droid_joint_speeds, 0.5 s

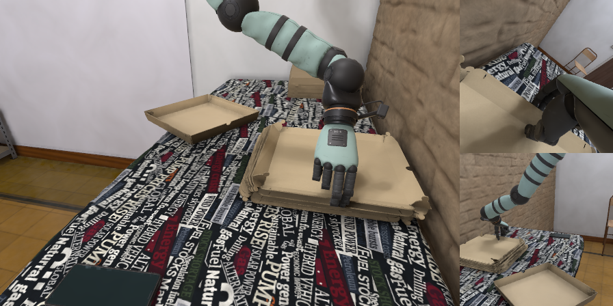R joints 8 32 40 62 -47 27, 482 -255 42, 0 -1 -100, -2 -100 1, 32, tips 15 22 124, 22 69 125, 5 69 125, -11 40 67, -27 38 60. Torso joints 349. Base. Camera 397 -755 392, -24 85 -48, 97 25 -3

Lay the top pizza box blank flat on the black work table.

[-0.02, -0.01, 0.00, 0.02, -0.01, 0.01, 0.74, -0.001, 0.007, 0.001, -0.001, 0.005, 0.000, 0.000, 0.002, 0.000, 0.000, 0.000, 0.000, 0.000, 0.000, 0.000, 0.000, 0.000, 0.000, 0.000]
